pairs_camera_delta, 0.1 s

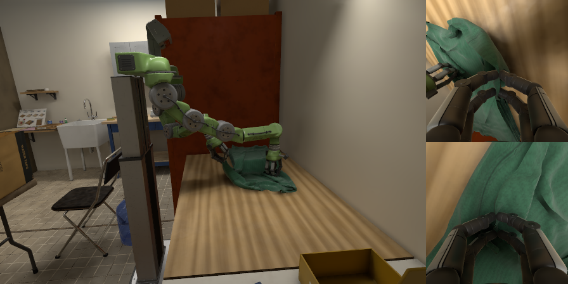R 348 185 1271, 4 97 25, -76 19 -62, 0, tips 19 -8 145, 18 6 144, -18 8 145, -18 -7 145. L 59 100 1267, 47 85 23, -83 34 44, 0, tips 18 8 145, 18 -4 143, -18 -8 145, -18 7 144. Base. Camera 533, -5 -97 -25

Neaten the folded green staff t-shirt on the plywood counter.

R: position x=-2 y=-7 z=-3 thumb thumb_x=+0 thumb_y=+20 thumb_z=-11 index index_x=+0 index_y=-28 index_z=-18 middle middle_x=+0 middle_y=-30 middle_z=-18 ring ring_x=+0 ring_y=+30 ring_z=-18 | L: position x=+0 y=+0 z=+0 thumb thumb_x=+0 thumb_y=-19 thumb_z=-11 index index_x=+0 index_y=+25 index_z=-16 middle middle_x=+0 middle_y=+30 middle_z=-18 ring ring_x=+0 ring_y=-29 ring_z=-18 | base forward=+0 left=+0 turn_left=+0.0
